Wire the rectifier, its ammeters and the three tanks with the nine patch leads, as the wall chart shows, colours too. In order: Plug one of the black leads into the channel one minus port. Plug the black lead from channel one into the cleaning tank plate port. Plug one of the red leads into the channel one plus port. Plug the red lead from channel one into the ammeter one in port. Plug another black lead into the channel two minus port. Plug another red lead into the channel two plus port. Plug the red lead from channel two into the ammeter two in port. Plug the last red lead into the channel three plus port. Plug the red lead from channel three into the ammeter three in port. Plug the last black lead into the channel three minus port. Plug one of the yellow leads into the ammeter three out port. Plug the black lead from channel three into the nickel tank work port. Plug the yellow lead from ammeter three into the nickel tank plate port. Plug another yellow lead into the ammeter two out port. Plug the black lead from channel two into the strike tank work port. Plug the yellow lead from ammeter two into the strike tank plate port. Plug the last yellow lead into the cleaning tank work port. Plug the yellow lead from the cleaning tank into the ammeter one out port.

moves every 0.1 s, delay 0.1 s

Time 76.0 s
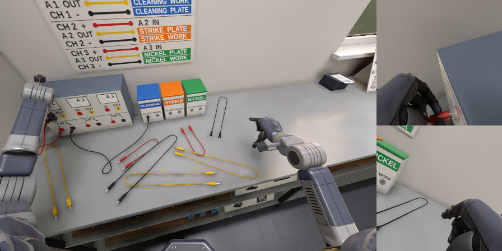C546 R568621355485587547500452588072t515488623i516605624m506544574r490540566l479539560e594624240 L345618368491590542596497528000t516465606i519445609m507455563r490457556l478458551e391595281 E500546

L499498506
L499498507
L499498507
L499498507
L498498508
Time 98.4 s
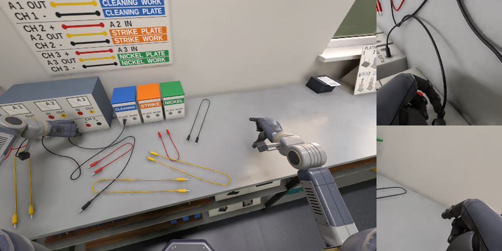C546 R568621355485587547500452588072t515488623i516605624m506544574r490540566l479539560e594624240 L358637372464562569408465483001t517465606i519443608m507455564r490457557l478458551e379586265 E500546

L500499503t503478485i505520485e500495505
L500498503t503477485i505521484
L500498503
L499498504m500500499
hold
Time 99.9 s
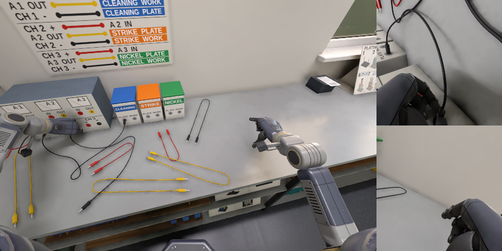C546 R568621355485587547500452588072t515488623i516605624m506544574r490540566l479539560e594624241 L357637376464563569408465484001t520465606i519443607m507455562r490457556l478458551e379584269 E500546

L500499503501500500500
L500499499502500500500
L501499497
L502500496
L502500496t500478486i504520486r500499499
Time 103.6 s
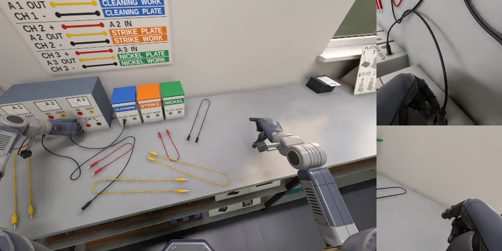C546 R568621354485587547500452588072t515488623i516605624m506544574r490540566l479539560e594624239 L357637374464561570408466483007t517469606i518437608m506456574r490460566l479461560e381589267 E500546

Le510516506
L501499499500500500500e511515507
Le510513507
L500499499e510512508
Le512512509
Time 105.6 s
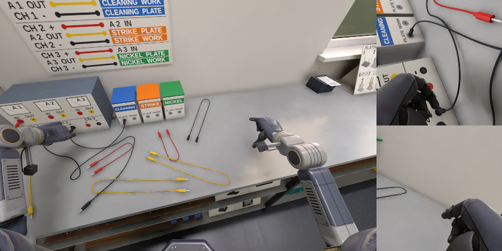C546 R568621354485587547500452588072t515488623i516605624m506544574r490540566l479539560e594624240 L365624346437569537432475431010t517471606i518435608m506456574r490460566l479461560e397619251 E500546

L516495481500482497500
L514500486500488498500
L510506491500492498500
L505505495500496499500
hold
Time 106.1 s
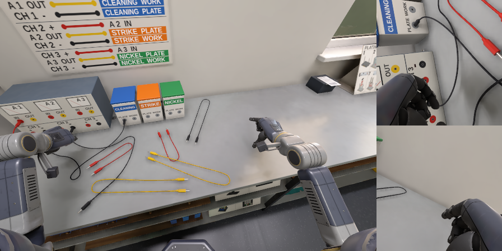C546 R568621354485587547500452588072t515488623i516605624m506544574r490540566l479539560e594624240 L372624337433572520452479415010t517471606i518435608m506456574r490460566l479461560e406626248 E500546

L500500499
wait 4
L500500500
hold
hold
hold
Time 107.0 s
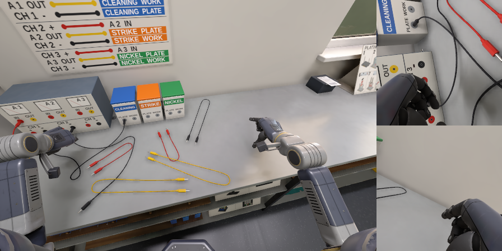C546 R568621354485587547500452588072t515488623i516605624m506544574r490540566l479539560e594624240 L372624337433572520451479415010t517471606i518435608m506456574r490460566l479461560e406626248 E500546

B497497500
B489488500
B479476500
B472468500
B471467500
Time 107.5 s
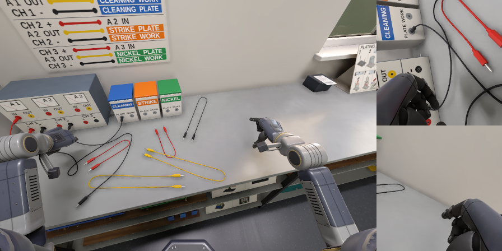C546 R569621354486587547500452588072t515488623i516605624m506544574r490540566l479539560e594624240 L373625337434572520451479415010t517471606i518435608m506456574r490460566l479461560e406626248 E500546

B476473500
L497503502 B486484500
hold
hold
L497502501
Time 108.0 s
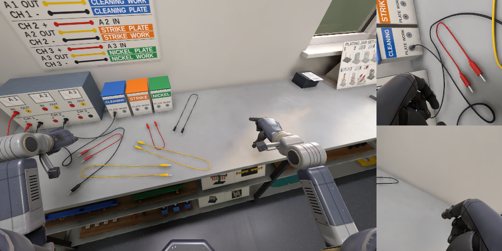C546 R567621355485587547500452588072t515488623i516605624m506544574r490540566l479539560e594624240 L372625338433572520451479415010t517471606i518435608m506456574r490460566l479461560e406626248 E500546

hold
hold
hold
hold
hold
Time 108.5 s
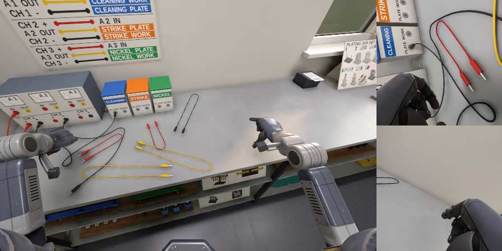C546 R568621355485587547501452588072t515488623i516605624m506544574r490540566l479539560e594624240 L372624337433572520451479415010t517471606i518435608m506456574r490460566l479461560e406626248 E500546

hold
hold
L504502499501496499500
L508505500501491498500
L510506501501484498500
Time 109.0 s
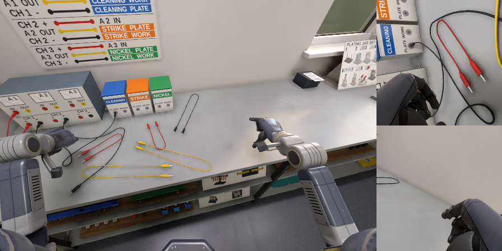C546 R568621354485587547500452588072t515488623i516605624m506544574r490540566l479539560e594624240 L373626337433573516457480412010t517471606i518435608m506456574r490460566l479461560e408627248 E500546

L510505501502478497500
L510505500504474496500
L509505500504471496500
L509505500504471496500
L508505501505471497500
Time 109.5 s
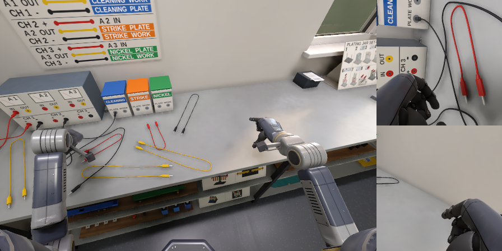C546 R568621354485587547500452588072t515488623i516605624m506544574r490540566l479539560e594624240 L378629337437577491498487401010t517471606i518435608m506456574r490460566l479461560e412629253 E500546

L507506500506471497500
L507506500506471498500
L507507500505472499500e501495517
L506507500505474499500e500495516
L505508500505478499500e502496514
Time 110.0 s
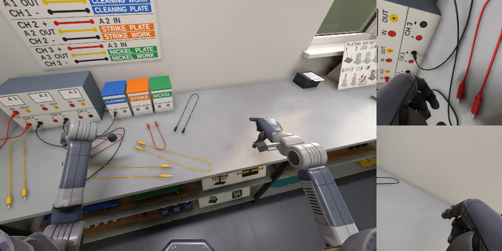C546 R568621354485587547500452588072t515488623i516605624m506544574r490540566l479539560e594624240 L382633336452582468550496413010t517471606i518435608m506456574r490460566l479461560e415628262 E500546

L505508500504482500500
L504507499503487500500
L503507499502493500500
L502505499500497500500
L501502499500499500500
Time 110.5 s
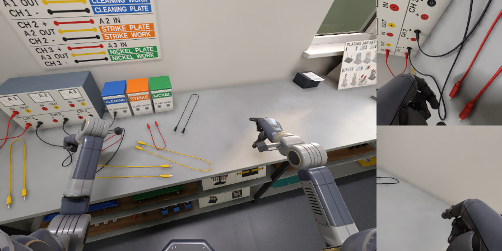C546 R568621354485587547500452588072t515488623i516605624m506544574r490540566l479539560e594624240 L385637336461584462571500429010t517471606i518435608m506456574r490460566l479461560e417627267 E500546

hold
hold
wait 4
L501503500496500504500t500498499i500502499
L503508502492501508500t501493497i501507497m500500498r500499498l500500498
L505512503490501510500t500497499i500503499m499500500r500499500l500501500
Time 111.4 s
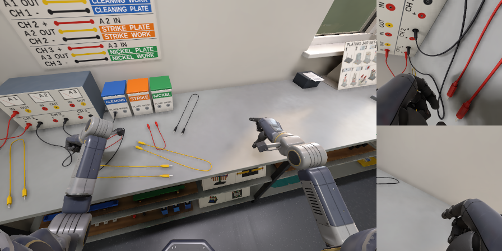C546 R568621354485587547500452588072t515488623i516605624m506544574r490540566l479539560e594624240 L385639336458580458571500429009t517470606i518436607m506456574r490460566l479461560e417627268 E500546

L505515503489501511500t501493498i501507498m500500498r500499498l500500498
L503515502491501509500t500501501i500500501m500500501r500500501l500500501
L502513501494501506500t500503502i500498502m500500501
L501509501497500503500i499496502m500500502
L501507500499500501500
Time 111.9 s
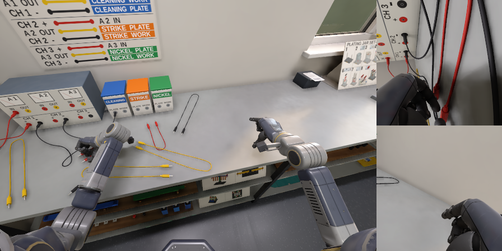C546 R568621354485587547500452588072t515488623i516605624m506544574r490540566l479539560e594624239 L387646337446565447570500428004t518467606i518439607m506457574r490459566l479461559e418626270 E500546

L500504499
L500502499
L500501499500500500500
hold
hold
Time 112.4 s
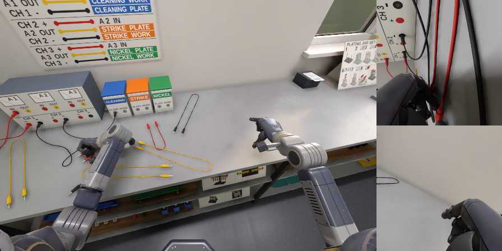C546 R568621354485587547501452588072t515488623i516605624m506544574r490540566l479539560e594624240 L387647338445564447570500428007t517469606i518437608m506457574r490459566l479461560e419626271 E500546

Lt501495500i501505500
hold
hold
Lt500498500i500505500
Lt500502499i500502499
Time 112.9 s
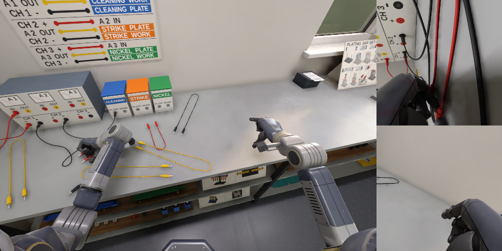C546 R568621354485587547501452588072t515488623i516605624m506544574r490540566l479539560e594624240 L387647338445564447570500428001t518465606i518441608m506457574r490459566l479461560e419626271 E500546

Lt500500498i500503498m500500498r500500498l500500499
Lt501497497i501505496m500500497r500500497l501500497
Lt501495498i501504498m500500497
Lt501495499i501505499m500500497r500500497
Lm500500497r500500497l501500498
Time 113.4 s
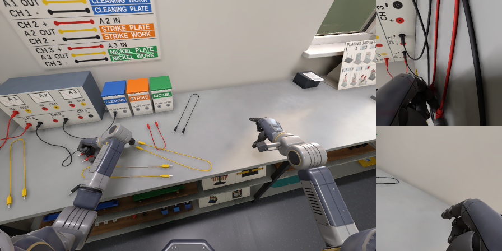C546 R568621354485587547500452588072t515488623i516605624m506544574r490540566l479539560e594624240 L387647338445564447570500428001t518465605i519442607m506456571r490460563l479461557e419626271 E500546

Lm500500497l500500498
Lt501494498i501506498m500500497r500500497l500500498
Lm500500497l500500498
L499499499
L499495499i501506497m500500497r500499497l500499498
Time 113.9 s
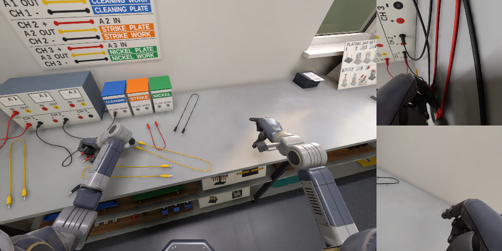C546 R568621354485587547500452588072t515488623i516605624m506544574r490540566l479539560e594624240 L387647338445564447570500428000t518465606i519443608m506456567r490460559l479461554e419626271 E500546

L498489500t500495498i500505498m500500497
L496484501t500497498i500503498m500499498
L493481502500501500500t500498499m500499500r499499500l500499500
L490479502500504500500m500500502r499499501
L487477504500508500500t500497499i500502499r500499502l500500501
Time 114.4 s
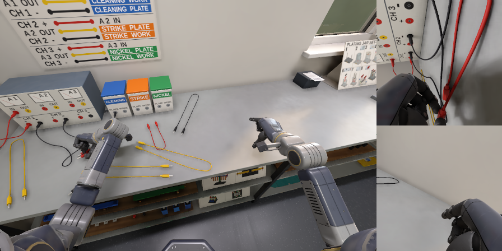C546 R568621354485587547500452588072t515488623i516605624m506544574r490540566l479539560e594624240 L385640339444564447568500427001t518465606i519443608m506456564r490459557l478459552e417625272 E500546

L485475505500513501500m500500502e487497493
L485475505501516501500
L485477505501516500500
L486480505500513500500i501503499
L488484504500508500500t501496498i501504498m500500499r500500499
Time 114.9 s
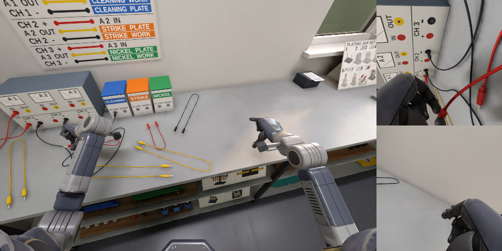C546 R568621354485587547500452588072t515488623i516605624m506544574r490540566l479539560e594624240 L376627343433564464548500412000t518465606i518443608m506456566r490458559l478460553e411623269 E500546

L492490502501504500500l500499499
Lt500497499i500502499
Ll501500500
Lm500500501r500500501
L500499499l501501501
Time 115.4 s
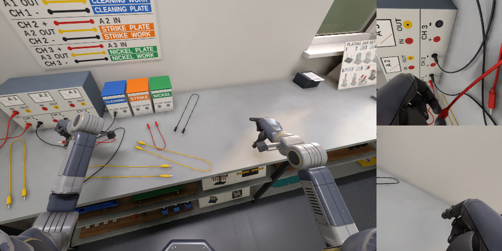C546 R568621354485587547500452588072t515488623i516605624m506544574r490540566l479539560e594624240 L373623344431564468543501410000t518465606i519443608m507456565r490458558l478459553e409623268 E500546

hold
B500502500
B502511500
B504524500
B507537500
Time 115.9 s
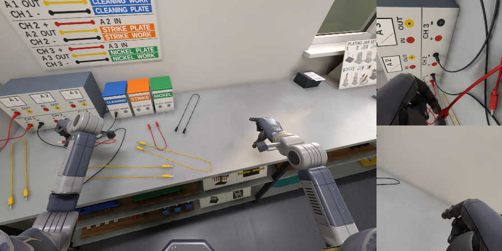C546 R567621355485587547501452588072t515488623i516605624m506544574r490540566l479539560e594624240 L372622344430564468543501410000t518464606i518443608m507456566r490458559l479460553e409623268 E500546

B508548501
B509555501
L499500499 B510557500
B510555500
B509550501
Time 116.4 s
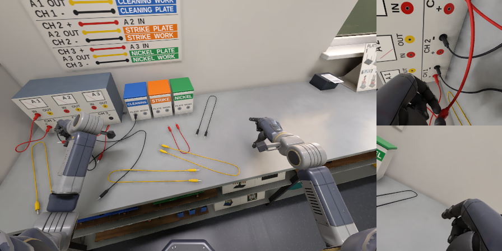C546 R568621354485587547500452588072t515488623i516605624m506544574r490540566l479539560e598624239 L373624344431565468543501410000t518464606i518443608m507456566r490458559l479460553e413623267 E500546

B507542501
B505531500
B503517500
hold
hold
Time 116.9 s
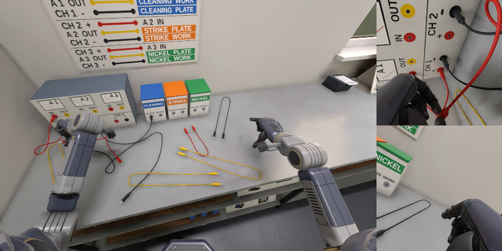C546 R569620354486587547500452588072t515488623i516605624m506544574r490540566l479539560e596624239 L374624344431565468543501410000t518464606i518443608m507456566r490458559l479460553e411623268 E500546

hold
hold
hold
hold
hold
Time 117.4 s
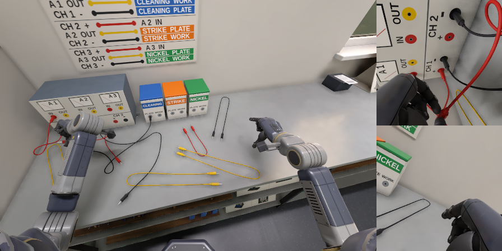C546 R568621354485587547500452588072t515488623i516605624m506544574r490540566l479539560e595624240 L373624344431564468543501410000t518464606i518443608m507456566r490458559l479460553e410623268 E500546

hold
hold
hold
L501501501500505500500
L503503504500510500500
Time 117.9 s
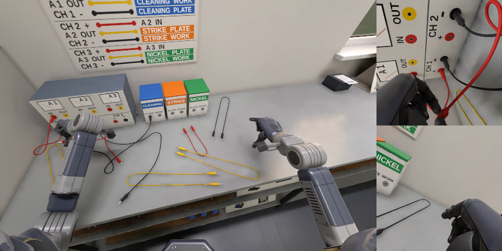C546 R568621354485587547500452588072t515488623i516605624m506544574r490540566l479539560e594624240 L373623344430564469542501409000t517464606i518443608m507456566r490458559l479460553e409623268 E500546

L503504504500516500500
L503504505501522500500
L503504505501526500500t501497498i501503499
L504504505501528500500t501496498i501504499
L504505505501528500500i501504498m500500499r499500499l500499499e501506473
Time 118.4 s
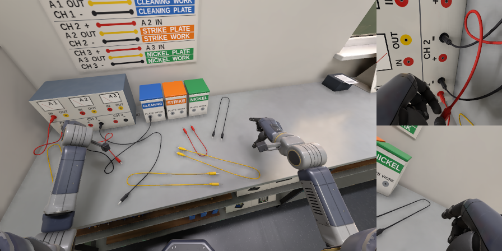C546 R568621354485587547500452588072t515488623i516605624m506544574r490540566l479539560e594624240 L375626349424564498504501400000t518463605i519445607m507456566r490458559l479460553e411627258 E500546

L503505505501528500500t500497499i500504498m500500498r499500498
L502504505501527499500t499500502i500502501m500501508r500502507l500501506
L501502503501517499500t499498502i500502502
hold
Lt500496500
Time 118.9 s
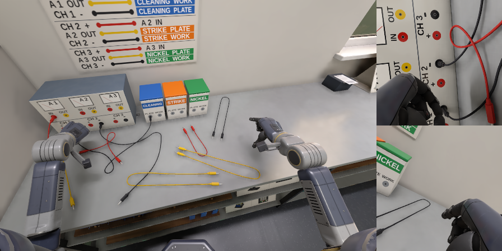C546 R568621354485587547500452588072t515488623i516605624m506544574r490540566l479539560e594624240 L377628353430564530463503407000t517460606i519448608m507457573r490460565l479461558e410629246 E500546

Lt500498499i500503498m500499500
Lm500500498r500500498l500500498
Lt500500499i500501498l500500499
Lt500506501i499494499m499500500r500500499
Lt500510500i498488500m500500502r500500502l500500501
Lt500511501i498488500m500500502
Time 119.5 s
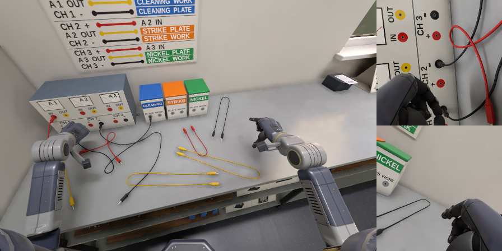C546 R568621354485587547500452588072t515488623i516605624m506544574r490540566l479539560e594624240 L376628353430565530463503407000t517462607i519445607m506457573r490460564l478461558e410629246 E500546

hold
Lt500503500l501500501
Li500499500
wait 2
L507500496499501497500
L515501493497502493500
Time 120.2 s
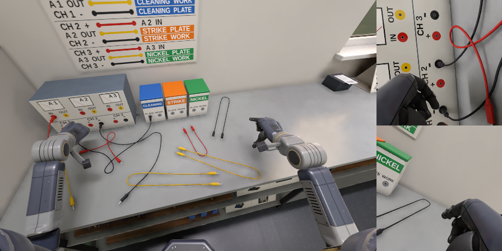C546 R568621354485587547500452588072t515488623i516605624m506544574r490540566l479539560e594624240 L376628353430565530463503407010t517471607i518435608m507457574r490460566l479461560e410628246 E500546

L518501489494504487500
L519501487492505482500
L519500486490506479500
L520500486488507477500
L519500486487507477500
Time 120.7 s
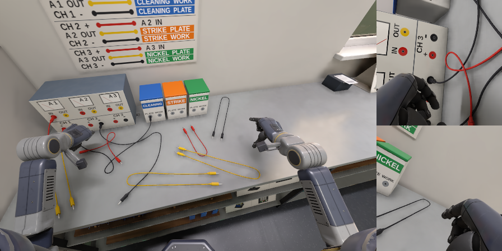C546 R568621354485587547500452588072t515488623i516605624m506544574r490540566l479539560e594624240 L387630347452584525457502410010t517471607i518435608m507457574r490460566l479461560e406626247 E500546

L518500487487507477500
L518500489487507477500
L519501491486506477500
L520503493485506478500e488487515
L521504496485507479500
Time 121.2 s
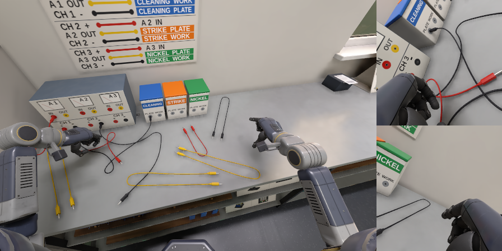C546 R568621354485587547500452588072t515488623i516605624m506544574r490540566l479539560e594624240 L399631340495600505446501416010t517471607i518435608m507457574r490460566l479461560e399620254 E500546

L522506501485506480500
L521508505485505482500
L518510507487505485500
L514510508490504488500
L511510507494502491500
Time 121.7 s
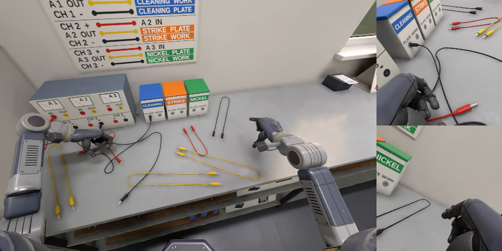C546 R568621354485587547500452588072t515488623i516605624m506544574r490540566l479539560e594624240 L412635340529593476437500423010t517471607i518435608m507457574r490460566l479461560e397614265 E500546

L508508505496501495500
L505505502
hold
hold
hold
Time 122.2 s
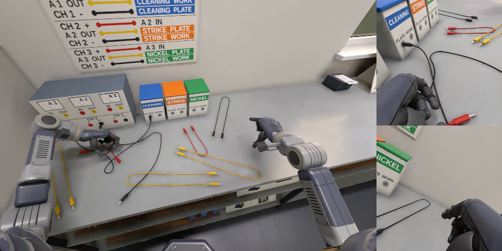C546 R568621354485587547500452588072t515488623i516605624m506544574r490540566l479539560e594624240 L416638342536588468435500424010t517471607i518435608m507457574r490460566l479461560e398613269 E500546

L504503496t500498499i500501500
L509508492t501496498i501504499m500500498r500500498l500500499
L512512490t500499499i500501499m499500500r500500499l500501500
L512514490500499499500t500497499i500503499m500500499r500500499l500500499
L509514492t500502501i500499501m500500501r500500501l500500501
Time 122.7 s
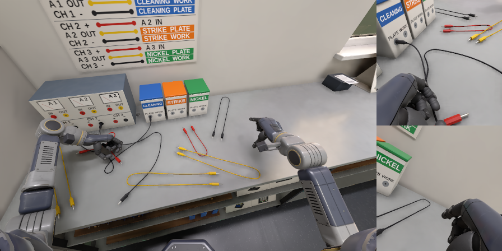C546 R568621354485587547500452588072t515488623i516605624m506544574r490540566l479539560e594624240 L420643339537588469435500424007t518469605i518437607m506457573r490460565l479461559e400616266 E500546

L507512494t500499500i500502500r499500500l500499500
L504509496t500501501i500499501r500500501l500500501
L502507497
L500504498
L500502499
